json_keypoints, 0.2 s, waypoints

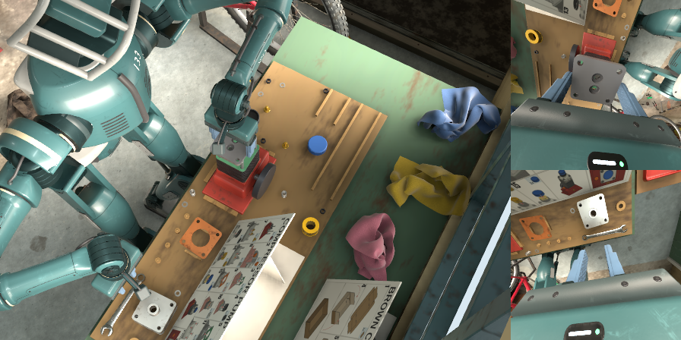R 303 -329 217, -1 0 -100, -2 -100 0, 32. L 353 60 258, 0 -1 -100, -100 2 0, 82. Base. Camera 750 -527 1696, -20 35 -91, 87 48 -1
{"right": {"points": [304.5, -329.8, 336.8, 303.9, -303.1, 216.9, 302.9, -355.4, 216.7]}, "left": {"points": [353.3, 60.5, 377.9, 302.4, 60.5, 257.8, 404.3, 58.9, 257.9]}, "base": [0.0, 0.0, 0.000]}

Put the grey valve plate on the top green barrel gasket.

{"right": {"points": [304.1, -330.2, 336.8, 303.4, -303.5, 216.9, 302.5, -355.8, 216.7]}, "left": {"points": [353.6, 64.7, 378.1, 307.8, 64.6, 258.1, 399.7, 63.0, 258.2]}}
